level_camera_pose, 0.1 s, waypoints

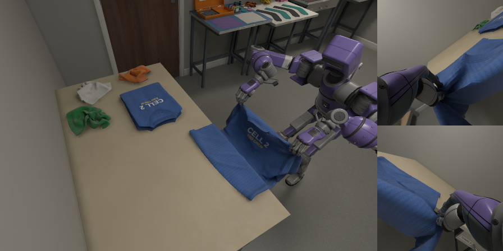R 318 799 938, -24 96 -13, -84 -27 -46, 0, tips 16 47 121, 19 58 126, 3 54 124, -13 50 122. L 503 798 602, -25 96 -13, 84 28 46, 0, tips 16 -47 121, 24 -58 126, 4 -54 124, -13 -49 121. Base. Camera 1697, 1 73 69, 100 -2 0
R580700485476596487416473454000t500500500i500500500m500500500r500500500 L626699401475596487584528546000t500500500i500500500m500500500r500500500 B500500500

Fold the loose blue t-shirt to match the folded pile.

R584711487477596487415473454000t504528483i501475489m501490495r500501500 L630711403478597487585525546000t504472483i495525488m501509495
